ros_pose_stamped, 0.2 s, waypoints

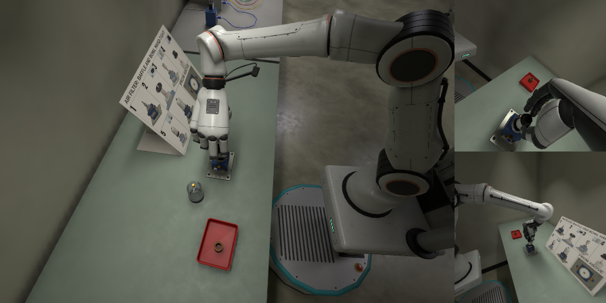R 577 -88 131, -1 1 -100, 2 100 1, 32, tips 21 40 176, 34 93 178, 8 93 178, -14 57 94, -30 56 84. Base. Camera 543 301 722, 2 -53 -85, -100 -5 1
pose: {position: {x: 0.5772, y: -0.0879, z: 0.1310}, orientation: {x: -0.012, y: -1.000, z: -0.003, w: 0.005}}
gripper: {position: 0.0318}
thumb: {thumb_x: 0.0210, thumb_y: 0.0398, thumb_z: 0.1763}
index: {index_x: 0.0341, index_y: 0.0931, index_z: 0.1780}
middle: {middle_x: 0.0085, middle_y: 0.0927, middle_z: 0.1780}
ring: {ring_x: -0.0139, ring_y: 0.0568, ring_z: 0.0939}
little: {little_x: -0.0301, little_y: 0.0556, little_z: 0.0844}
base: {forward: 0.0000, left: 0.0000, turn_left: 0.000}

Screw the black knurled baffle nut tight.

pose: {position: {x: 0.5771, y: -0.0879, z: 0.1313}, orientation: {x: -0.024, y: -1.000, z: -0.003, w: 0.006}}
gripper: {position: 0.0179}
thumb: {thumb_x: 0.0210, thumb_y: 0.0489, thumb_z: 0.1763}
index: {index_x: 0.0341, index_y: 0.0864, index_z: 0.1780}
middle: {middle_x: 0.0085, middle_y: 0.0875, middle_z: 0.1780}
ring: {ring_x: -0.0139, ring_y: 0.0567, ring_z: 0.0939}
little: {little_x: -0.0305, little_y: 0.0554, little_z: 0.0846}
base: {forward: -0.0002, left: 0.0000, turn_left: 0.000}
